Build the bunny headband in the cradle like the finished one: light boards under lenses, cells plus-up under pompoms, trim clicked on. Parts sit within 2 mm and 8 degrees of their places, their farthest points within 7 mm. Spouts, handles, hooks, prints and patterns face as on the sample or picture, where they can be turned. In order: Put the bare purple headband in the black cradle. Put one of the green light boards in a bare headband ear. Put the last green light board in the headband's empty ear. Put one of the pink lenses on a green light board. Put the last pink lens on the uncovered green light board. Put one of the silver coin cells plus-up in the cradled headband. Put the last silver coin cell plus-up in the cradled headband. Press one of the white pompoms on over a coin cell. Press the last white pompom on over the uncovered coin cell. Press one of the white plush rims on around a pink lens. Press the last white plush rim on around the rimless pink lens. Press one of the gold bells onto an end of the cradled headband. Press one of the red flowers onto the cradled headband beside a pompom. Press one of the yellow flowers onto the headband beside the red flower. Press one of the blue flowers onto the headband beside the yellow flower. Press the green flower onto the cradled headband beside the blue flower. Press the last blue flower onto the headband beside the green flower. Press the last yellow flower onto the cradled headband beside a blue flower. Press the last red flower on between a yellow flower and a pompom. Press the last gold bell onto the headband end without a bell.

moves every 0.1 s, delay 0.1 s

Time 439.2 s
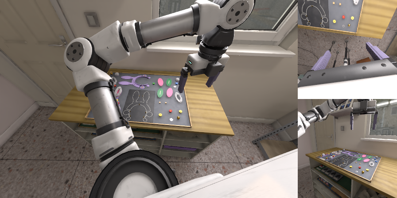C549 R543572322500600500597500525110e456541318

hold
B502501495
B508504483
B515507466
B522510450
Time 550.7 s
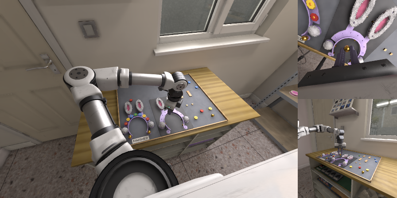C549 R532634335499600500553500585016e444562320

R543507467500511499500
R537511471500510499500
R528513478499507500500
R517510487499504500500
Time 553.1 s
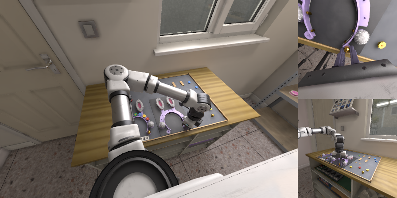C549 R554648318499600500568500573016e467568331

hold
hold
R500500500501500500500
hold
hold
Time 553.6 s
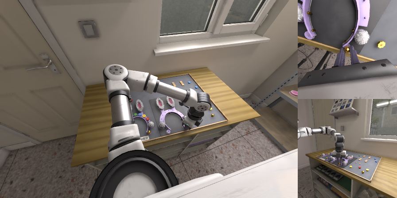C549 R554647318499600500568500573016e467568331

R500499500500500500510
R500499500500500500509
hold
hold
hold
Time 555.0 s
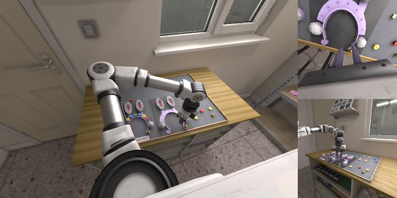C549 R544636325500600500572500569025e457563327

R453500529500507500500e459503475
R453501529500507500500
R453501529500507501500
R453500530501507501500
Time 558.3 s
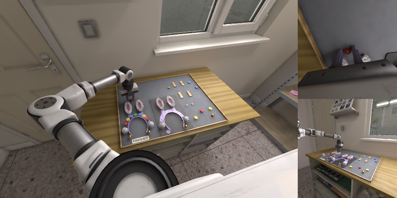C549 R466649374499600501594500535028e419575298

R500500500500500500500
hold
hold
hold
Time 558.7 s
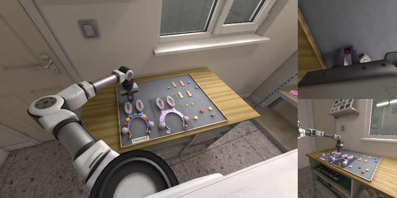C549 R466649374500600501594500535019e419575298

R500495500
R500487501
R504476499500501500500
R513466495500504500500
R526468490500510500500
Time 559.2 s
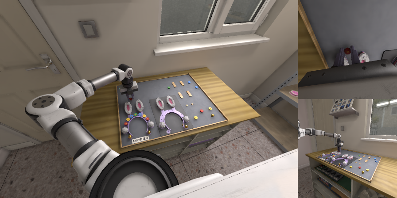C549 R467644374500600501594500535020e419573297

R541483485500515500500
R550496482499518500500
R552500481499520500500
R552499481500520500500
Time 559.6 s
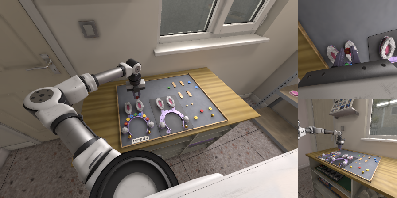C549 R482635368499600501599500516020e422568300

R553499481500519499500
R553500481500519499500
R552501480499519500500
R552500480499520500500e526504525
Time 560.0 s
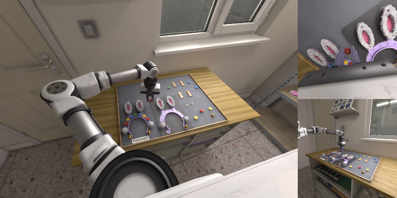C549 R504635360500600501599500488019e429567308

R552499480500520500500
R552500481500519499500
R552500481500519500500
R552502481499519500500
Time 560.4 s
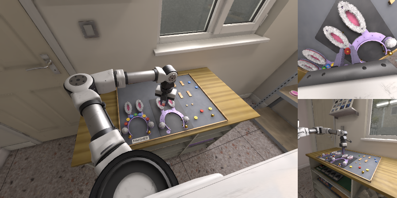C549 R525635351499600500592501461019e441568319

R552506481500519500500
R545510483500517499500
R534512487500513499500
R521510492500508499500
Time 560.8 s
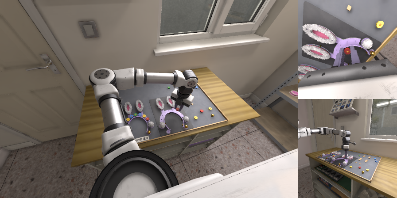C549 R546638344499600500578501438019e457570328

R509505496500503500500
R502501499
hold
hold
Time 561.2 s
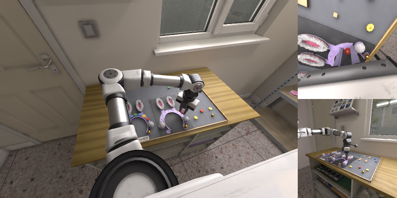C549 R551640341499600500574500432019e462572330

R501508501
R502515501
R501515501
R500510501501500499500
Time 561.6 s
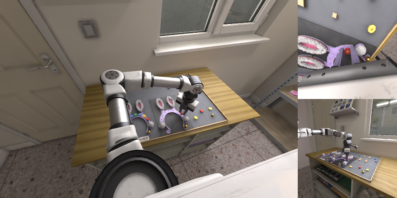C549 R552644342499600500574500433019e463573331

R500506500
R500505499
R500507500
R500507500
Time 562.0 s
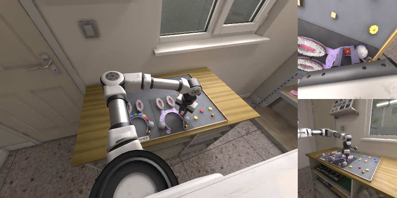C549 R552646342500600501574500432019e463575331

R500510500
R500512500
R500512500
hold
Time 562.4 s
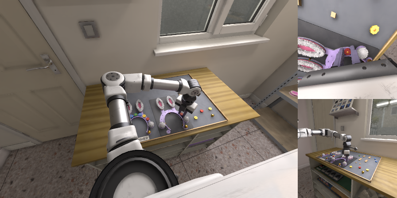C549 R552648342500600501574500433020e463575331

R500503500
R500498500
R500497500
hold
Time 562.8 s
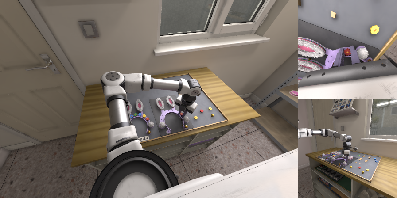C549 R552647342500600501574500433019e463575330

hold
R500499500500500501500
hold
hold
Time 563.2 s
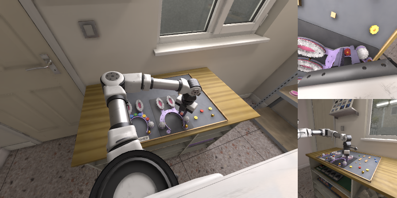C549 R552647342500600500574500432019e462575330

R500499500500500500510
R500500500500500500506
hold
R500500500
hold
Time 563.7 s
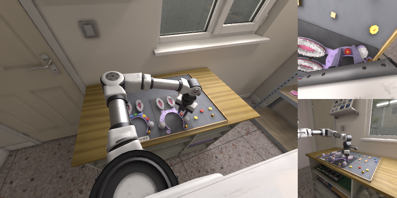C549 R552647342500600500574500432026e463575331

R500494500
R500485500
R509477498
R521472496
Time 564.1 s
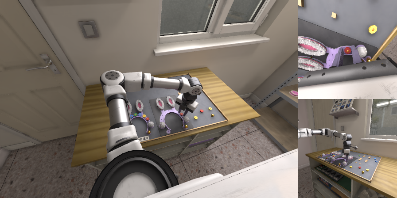C549 R552644342500600500574500432025e463573330

R535482492
R545497489
R542509489
R532512492
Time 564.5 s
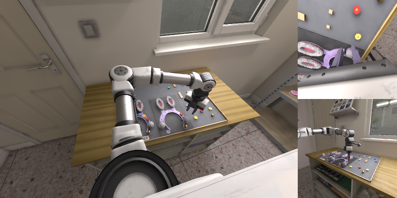C549 R565637339500600500574500432025e474570334

R518508496
R508503498
R501501500
hold
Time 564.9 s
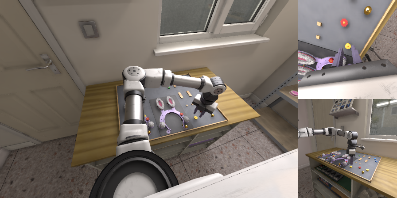C549 R574640336500600500574500432025e483572335

R500501500500501500503
R500508500
R501518500
R501522500
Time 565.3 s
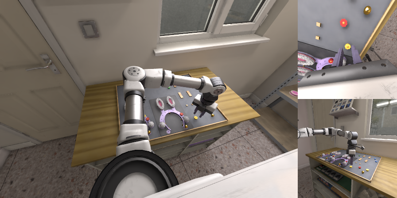C549 R574641336500600500573500432025e484573335

R501518500
R500511500
hold
R499501500
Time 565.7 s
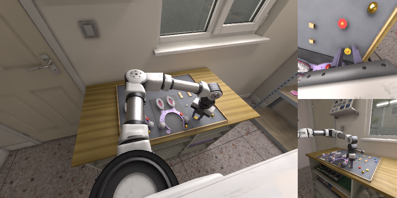C549 R574649336500600500573500432028e484576336

hold
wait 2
R500500500500500500472
hold
hold
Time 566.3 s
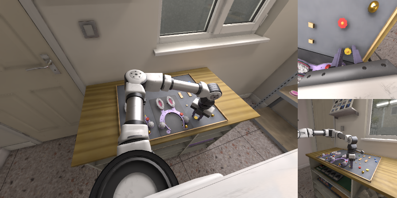C549 R574649336500600500573500432028e484577336

hold
hold
hold
R500497500
R500489500
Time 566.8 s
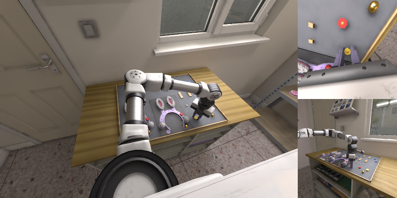C549 R574649336500600500573500432020e484576336

R498480501500498500500
R492469503500495500500
R482466507500490500500
R468477513500481500500e467489493
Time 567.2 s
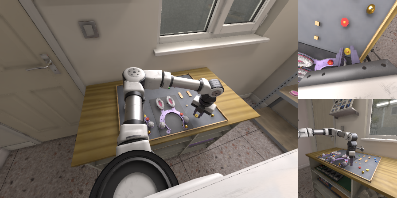C549 R573642337500600501575500434020e482572335

R457493517500475500500e460499491
R452504519499472500500e456501488
R455508517500473500500e460500487
R464510513500479501500
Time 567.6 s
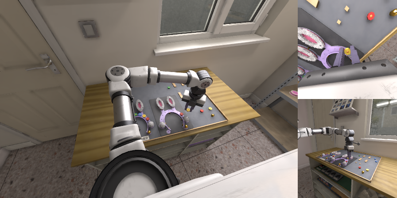C549 R557636343501600500592500461020e467569331

R476509509500486501500
R489506505500493500500
hold
R500500500
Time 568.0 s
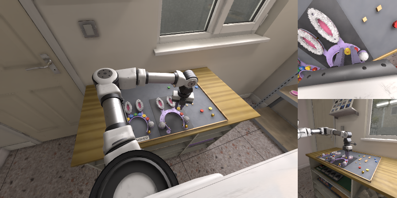C549 R546639347500600500599500483020e458570328

hold
R500502500
R500511500
R500517499
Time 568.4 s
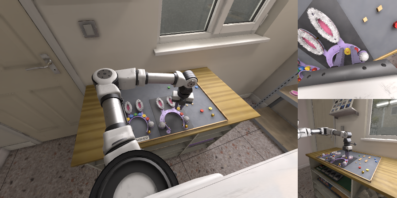C549 R546640347500600501599500483020e458570328

R500515499
R500509499
R500506500
R500505500
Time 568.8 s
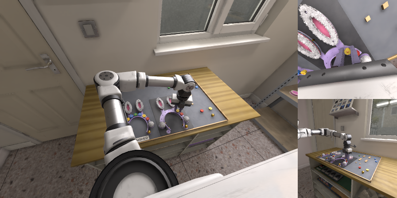C549 R546646347500600501599500483020e458573329

R500506500
R500508500
R500511500
R500512500
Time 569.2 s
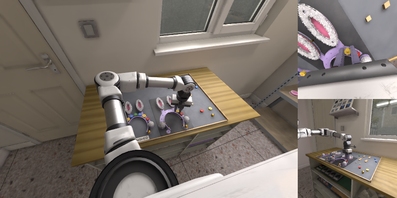C549 R546647348500600501599500483020e458574329

R500512500
R500508500
R500502500
R500498500
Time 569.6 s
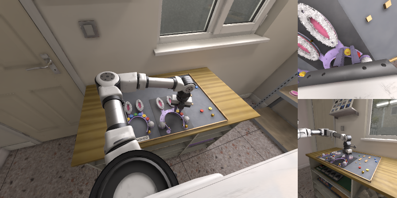C549 R546647348500600501599500483020e458574329

R500497500
hold
hold
hold
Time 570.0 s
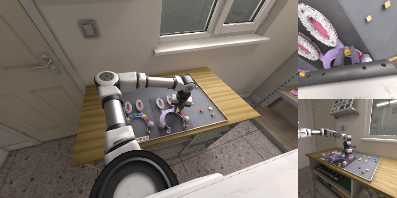C549 R546646347500600501599500483020e458574329

hold
R500499500500500501500
hold
R501499500
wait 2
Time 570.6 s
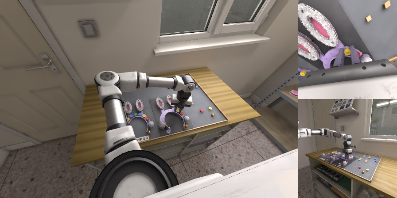C549 R546646347500600500599500483020e458573329

R500499500500500500510
R500499500500500500506
hold
hold
R500498500
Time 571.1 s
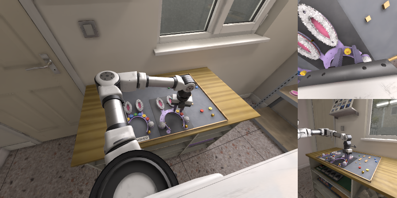C549 R546646347500600500599500483030e458573329

R500491500
R498482503500499500500
R493474511500496500500
R486474522500493500500
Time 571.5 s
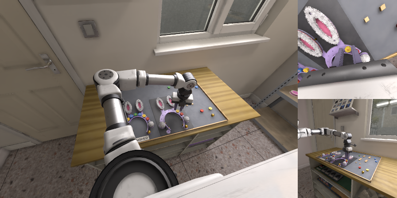C549 R545641348500600500599500484026e458571329

R479484533500490500500
R475495540500487500500
R473501542500486500500
R473501542500486500500
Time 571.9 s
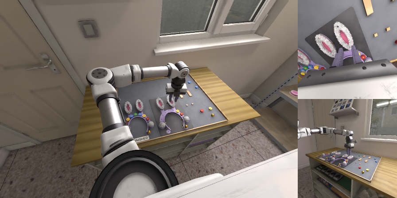C549 R537635362500600500600500500026e454568326

R473501543500486500500
R473501543500485500500
R473502542501485500500
R473502542501486501500
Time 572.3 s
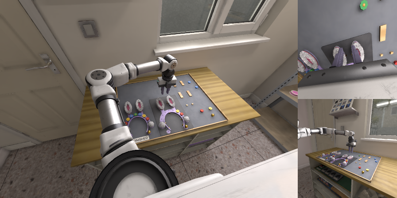C549 R526635380500600500598500521026e453569326

R473502542500486501500
R475503540500487500500
R479504532501489500500
R486503522501493500500
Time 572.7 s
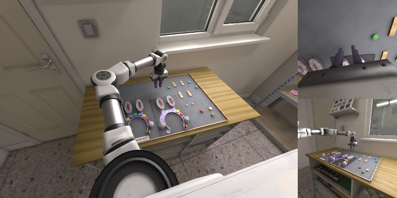C549 R515636397500600500592500539026e456571328

R494502511
hold
R500500500
hold
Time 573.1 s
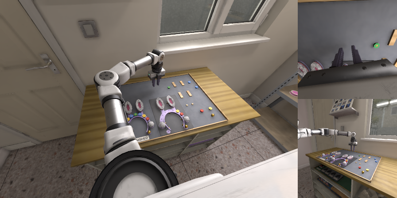C549 R513637401500600501590499543026e458573329

R500499500500499500500 B500499500
B499497500
B499492500
B498487500
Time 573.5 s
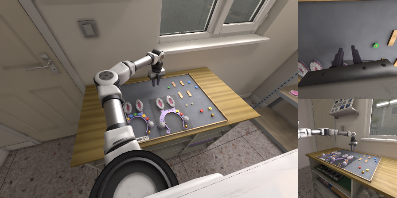C549 R513636401500600501590499544026e458573329

B497481500
B496477500
B495472501
B494469501
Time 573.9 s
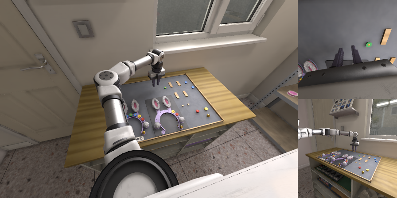C549 R513636401500600501590499544026e457573329

B494465501
B494462500
B493459500
B492457500
